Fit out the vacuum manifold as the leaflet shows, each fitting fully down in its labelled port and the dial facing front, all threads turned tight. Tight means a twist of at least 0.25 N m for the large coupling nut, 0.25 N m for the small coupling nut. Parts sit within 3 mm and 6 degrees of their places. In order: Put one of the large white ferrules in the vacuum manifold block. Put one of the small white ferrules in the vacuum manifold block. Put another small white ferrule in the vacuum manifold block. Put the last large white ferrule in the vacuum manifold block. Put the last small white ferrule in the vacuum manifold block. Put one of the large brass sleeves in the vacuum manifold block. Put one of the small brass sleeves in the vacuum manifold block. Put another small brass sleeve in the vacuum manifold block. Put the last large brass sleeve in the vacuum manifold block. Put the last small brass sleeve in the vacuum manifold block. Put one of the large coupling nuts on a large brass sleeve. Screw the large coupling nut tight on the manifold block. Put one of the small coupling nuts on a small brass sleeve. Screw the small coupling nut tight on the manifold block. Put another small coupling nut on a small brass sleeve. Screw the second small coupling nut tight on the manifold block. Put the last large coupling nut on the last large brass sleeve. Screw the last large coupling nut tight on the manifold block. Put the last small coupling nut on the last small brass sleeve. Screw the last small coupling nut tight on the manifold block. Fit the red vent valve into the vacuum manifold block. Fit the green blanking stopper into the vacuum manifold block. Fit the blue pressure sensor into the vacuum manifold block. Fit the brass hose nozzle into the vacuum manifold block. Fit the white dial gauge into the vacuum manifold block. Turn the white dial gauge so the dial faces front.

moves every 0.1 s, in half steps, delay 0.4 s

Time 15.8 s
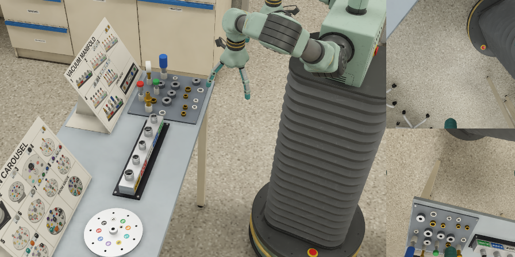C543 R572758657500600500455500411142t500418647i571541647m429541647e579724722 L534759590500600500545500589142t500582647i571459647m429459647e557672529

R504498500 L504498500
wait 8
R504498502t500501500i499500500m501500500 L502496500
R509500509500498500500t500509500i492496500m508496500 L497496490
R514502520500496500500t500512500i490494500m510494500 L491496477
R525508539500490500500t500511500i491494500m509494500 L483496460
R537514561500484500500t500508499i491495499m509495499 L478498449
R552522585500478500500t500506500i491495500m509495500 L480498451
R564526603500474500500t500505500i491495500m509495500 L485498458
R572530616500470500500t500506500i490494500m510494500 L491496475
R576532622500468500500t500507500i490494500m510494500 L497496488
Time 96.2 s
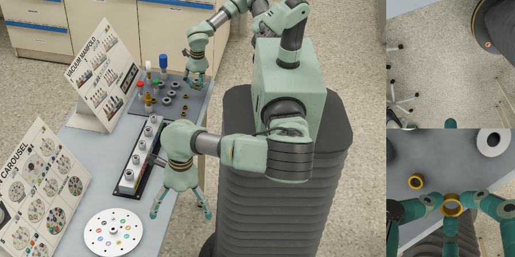C543 R504819665500600500599500511022t500482646i517510646m483510646e561730694 L492758460500600500501500600142t500582647i571459647m429459647e546676422

R446470381500476500500i496498499e373536470
R445480372500476500500i496498498m504498498
R442488368500474500500
R442492366500474500500m503498499
R442496366500474500500
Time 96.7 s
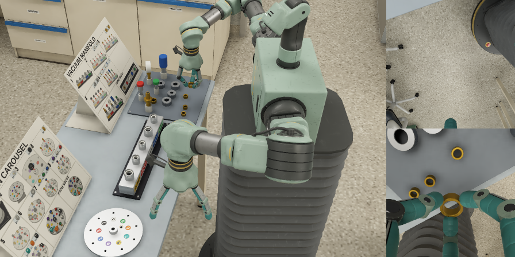C543 R497807650500600500597500525022t500482647i517510646m483510646e551734693 L492758460500600500501500600142t500582647i571459647m429459647e546676422

R442496366500474502500t500504498m504497498
R442496366500474502500m505497498
R442496366500474502500
R442496366500474500500i495497498m505497498
R444498366500474500500t500504498i494496497m506497497
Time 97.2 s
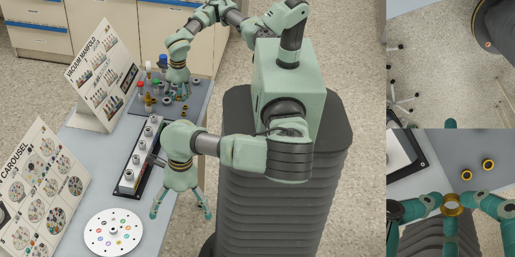C543 R485805624500600500591500541022t500482647i517510646m482510646e523741684 L492758460500600500501500600142t500582647i571459647m429459647e547676422

R442498366500474500500m506496497
R444498366500474502500
R442496366500472502500i494497498
R442496366500472502500
R444496368498474502500
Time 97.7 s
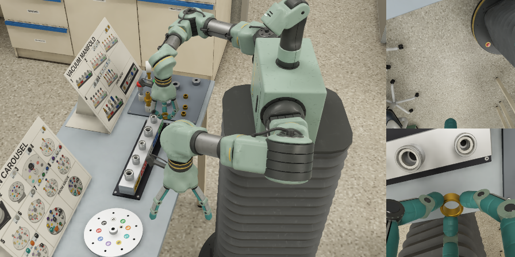C543 R472804598500600500582500557022t500482646i517510646m483510646e498745664 L492758460500600500501500600142t500582647i571459647m429459647e547676422

R444498368498474502500
R442498368498474502500
R443500370500474500500
R447500377500476500500
R451502389500478502500
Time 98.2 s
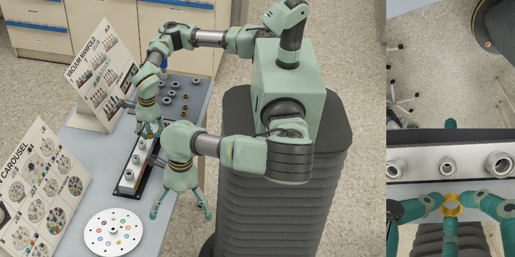C543 R461805574500600501572499570022t500482646i517510646m483510646e481744638 L492758459500600500501500600142t500582647i571459647m429459647e547676422

R462508413498482502500
R473510440498486502500
R486508466
R496504485500496502500
hold
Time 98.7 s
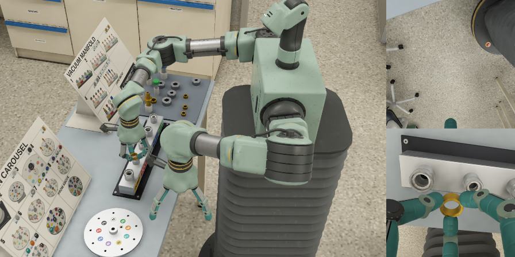C543 R448805546501600501557499582022t500482646i517510646m483510646e474742611 L492758459500600500501500600142t500582647i571459647m429459647e547676422

hold
hold
hold
hold
R503498504
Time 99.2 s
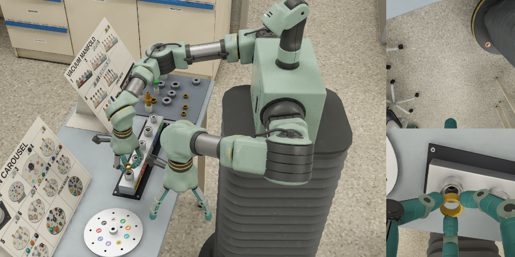C543 R445807538500600500552500585022t500482646i517510646m483510646e474742602 L492758460500600500501500600142t500582647i571459647m429459647e547676422

hold
hold
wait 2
R504506502
R504514502
R503522504
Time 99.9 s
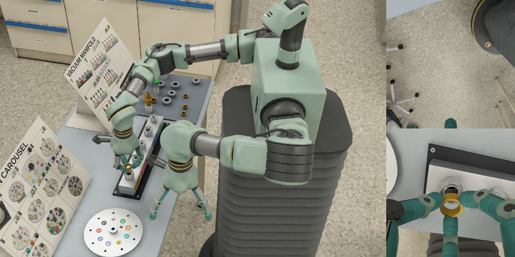C543 R445807538500600500552500585022t500482646i517510646m483510646e474742602 L492758459500600500501500600142t500582647i571459647m429459647e547676422

R503522504500502500500
R504520502500510500500
R502516502500520500500i493498497
R502510500500532500500e507526495
R502506502498544500500e505526495
R504502502498570500500
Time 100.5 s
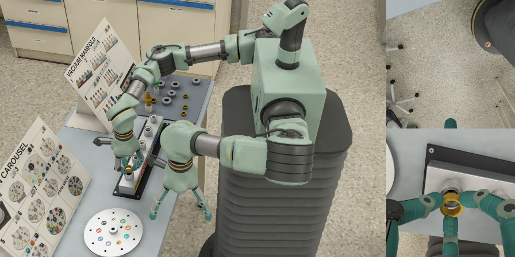C543 R445810538500600500552500585022t500482646i517510646m483510646e474744602 L492758459500600500501500600142t500582647i571459647m429459647e547676422

R504500502500588500500
R504500502500576500500
hold
hold
hold
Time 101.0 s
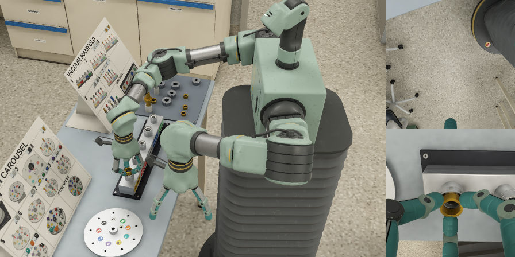C543 R445813538500600500571500571022t500482646i517510646m483509646e475749602 L492758459500600500501500600142t500582647i571459647m429459647e547676422

Ri494496498m506497498
hold
Rt500503499i496497498m505498498
Rt500501500i498499499m502499499
Rt500499500i500501500m499500500
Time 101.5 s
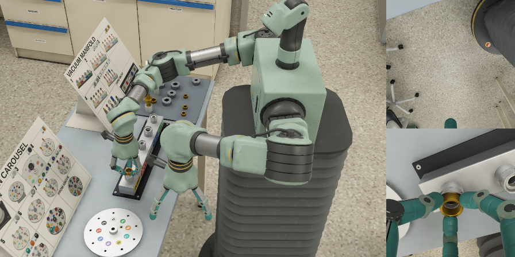C543 R445813538500600500590500544022t500482646i517510646m483509646e475751602 L492758459500600500501500600142t500582647i571459647m429459647e547676422

R502496502t500498500i501502500m498501500
Rt500497500i503502500m497501500
Rt500497500m497502500
Rt500496500m498501500
Rm499501500
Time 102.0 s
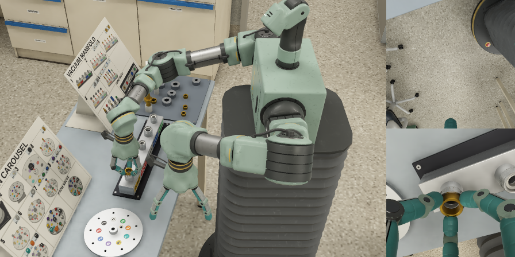C543 R445813538500600500590500544023t500482646i517510646m483510646e475751602 L492758459500600500501500600142t500582647i571459647m429459647e547676422

Rt500498500i501500500m499501500
Rt500499500i501500500
R504494502t500499500
R503482504
R507468511500502500500
R514460530t500504499i496497499m504498499
R527460558500504500500t500502500i499499500m502499500
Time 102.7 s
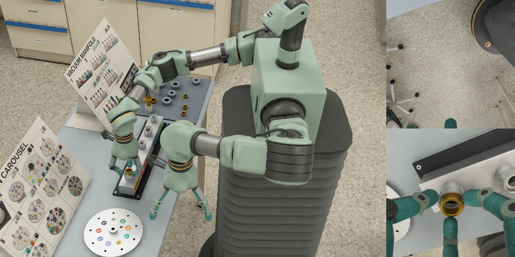C543 R445813538500600500590500544032t500476646i521512646m479512646e475751602 L492758459500600500501500600142t500582647i571459647m429459647e547676422

R541468590500506500500t500503499i496498499m503498499
R552476615500506500500t500499501i501501501m500500501
R558484632500508500500e524506632
R562490639m499501501
R563494641500508498500
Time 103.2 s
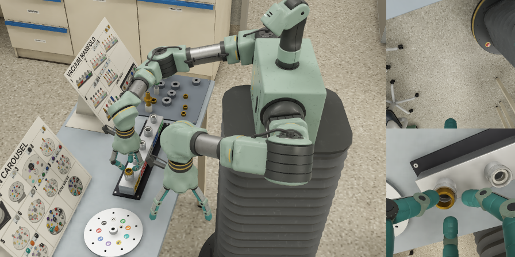C543 R446809540500600500590500543030t500477646i520511646m480512646e475748607 L492758459500600500501500600142t500582647i571459647m429459647e547676422

R563496641500508498500
R563496641500508498500
R565498641500508500500
R565498641
R565498641502506500500
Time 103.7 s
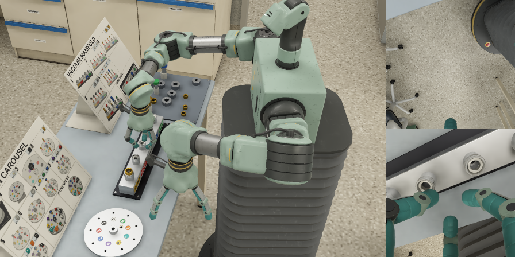C543 R457805566499600500592501538030t500476647i520512647m480511647e480748633 L492758460500600500501500600142t500582647i571459647m429459647e547676422

R563498641502506498500
R564498639500508498500
R564500639500508498500
R566504639500508500500
R564510637500508500500
